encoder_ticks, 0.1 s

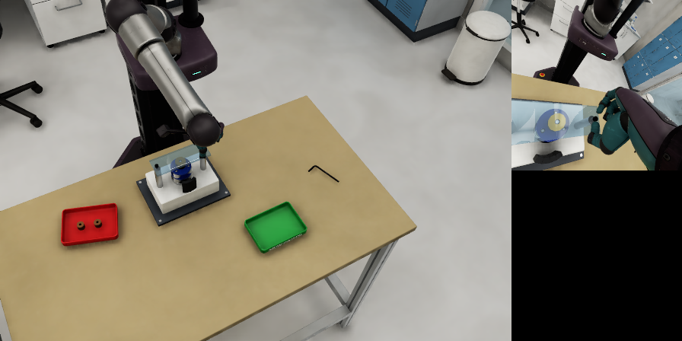R joints 30 49 42 72 -10 101 -145, 507 -24 155, 0 0 -100, -91 42 0, 8, tips 17 31 106, 18 64 107, 7 44 74, -10 40 66, -21 39 59. Torso joints 671. Base. Camera 1347 -325 1255, -52 29 -80, 43 90 5
2385,2602,2521,2863,1936,3194,404,8,17,31,106,18,64,107,7,44,74,-10,40,66,-21,39,59,671,0,0,2048

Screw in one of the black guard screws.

2377,2606,2519,2859,1924,3202,398,9,17,30,106,18,64,107,7,43,73,-10,40,65,-21,39,59,671,0,0,2048
